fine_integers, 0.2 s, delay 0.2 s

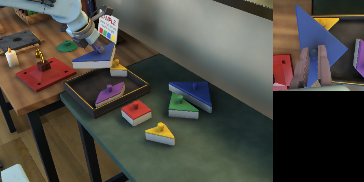R 527 367 126, 47 13 -88, 24 -97 -1, 15. Camera 135 -497 600, 42 71 -56, 83 -55 -8
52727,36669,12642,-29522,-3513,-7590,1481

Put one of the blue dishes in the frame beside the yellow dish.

50364,37070,10351,-29909,-2138,-7654,0
